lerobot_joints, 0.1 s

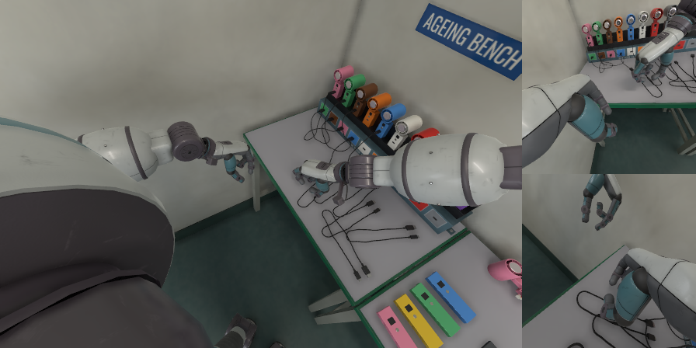R joints 100 16 -133 98 36 -8 52, 553 131 45, 2 9 -100, 22 97 9, 11, tips 24 36 133, 26 81 135, 8 54 93. L joints -15 62 -2 123 54 -40 29, 453 330 92, -2 -35 -94, -99 12 -3, 12, tips 21 -35 153, 23 -80 155, 8 -55 93. Torso joints 555. Base. Camera 106 40 744, 48 31 -82, 54 -84 0
{"right_j1.pos": 99.6, "right_j2.pos": 16.5, "right_j3.pos": -133.4, "right_j4.pos": 98.3, "right_j5.pos": 35.6, "right_j6.pos": -7.6, "right_j7.pos": 51.6, "right_grip.pos": 10, "right_thumb_x.pos": 24.3, "right_thumb_y.pos": 35.7, "right_thumb_z.pos": 133.4, "right_index_x.pos": 25.9, "right_index_y.pos": 80.6, "right_index_z.pos": 135.3, "right_middle_x.pos": 8.5, "right_middle_y.pos": 54.3, "right_middle_z.pos": 93.5, "left_j1.pos": -14.5, "left_j2.pos": 62.0, "left_j3.pos": -1.6, "left_j4.pos": 123.5, "left_j5.pos": 54.0, "left_j6.pos": -39.9, "left_j7.pos": 29.1, "left_grip.pos": 10, "left_thumb_x.pos": 21.2, "left_thumb_y.pos": -35.4, "left_thumb_z.pos": 153.2, "left_index_x.pos": 23.1, "left_index_y.pos": -80.3, "left_index_z.pos": 154.7, "left_middle_x.pos": 8.1, "left_middle_y.pos": -54.6, "left_middle_z.pos": 92.6, "t1.pos": 555.2, "forward.pos": 0.0, "left.pos": 0.0, "turn_left.pos": 0.0}

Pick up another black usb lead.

{"right_j1.pos": 96.1, "right_j2.pos": 16.2, "right_j3.pos": -133.1, "right_j4.pos": 95.7, "right_j5.pos": 34.0, "right_j6.pos": -7.5, "right_j7.pos": 50.3, "right_grip.pos": 10, "right_thumb_x.pos": 24.4, "right_thumb_y.pos": 35.5, "right_thumb_z.pos": 133.4, "right_index_x.pos": 25.7, "right_index_y.pos": 80.6, "right_index_z.pos": 135.2, "right_middle_x.pos": 8.5, "right_middle_y.pos": 54.3, "right_middle_z.pos": 93.8, "left_j1.pos": -14.5, "left_j2.pos": 62.0, "left_j3.pos": -1.6, "left_j4.pos": 123.4, "left_j5.pos": 54.1, "left_j6.pos": -39.9, "left_j7.pos": 29.1, "left_grip.pos": 10, "left_thumb_x.pos": 21.5, "left_thumb_y.pos": -34.8, "left_thumb_z.pos": 153.0, "left_index_x.pos": 23.0, "left_index_y.pos": -80.1, "left_index_z.pos": 154.6, "left_middle_x.pos": 8.1, "left_middle_y.pos": -54.6, "left_middle_z.pos": 92.7, "t1.pos": 555.0, "forward.pos": 0.0, "left.pos": 0.0, "turn_left.pos": 0.0}
